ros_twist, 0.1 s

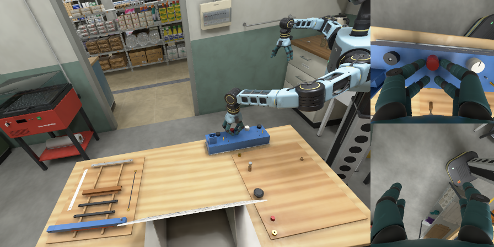R 362 -340 239, 0 0 -100, -87 50 0, 112, tips 19 -66 131, 19 66 131, -19 66 131, -19 -66 131. L 539 394 86, 0 -1 -100, -81 -58 0, 26, tips 19 22 131, 19 -21 131, -19 -12 128, -19 12 128. Base. Camera 361 1186 770, 41 -69 -60, -90 -41 -14

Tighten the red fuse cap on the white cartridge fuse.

right_twist: {linear: {x: 0.000, y: 0.000, z: 0.000}, angular: {x: 0.00, y: 0.00, z: 0.00}}
right_gripper: {position: 0.112}
right_thumb: {thumb_x: 0.000, thumb_y: 0.000, thumb_z: 0.000}
right_index: {index_x: 0.000, index_y: 0.000, index_z: 0.000}
right_middle: {middle_x: 0.000, middle_y: 0.000, middle_z: 0.000}
right_ring: {ring_x: 0.000, ring_y: 0.000, ring_z: 0.000}
left_twist: {linear: {x: -0.015, y: -0.034, z: -0.001}, angular: {x: 0.01, y: 0.00, z: 1.85}}
left_gripper: {position: 0.026}
left_thumb: {thumb_x: 0.000, thumb_y: 0.000, thumb_z: 0.000}
left_index: {index_x: 0.000, index_y: 0.000, index_z: 0.000}
left_middle: {middle_x: 0.000, middle_y: -0.016, middle_z: 0.011}
left_ring: {ring_x: 0.000, ring_y: 0.016, ring_z: 0.011}
cmd_vel: {linear: {x: 0.000, y: 0.000}, angular: {z: 0.00}}
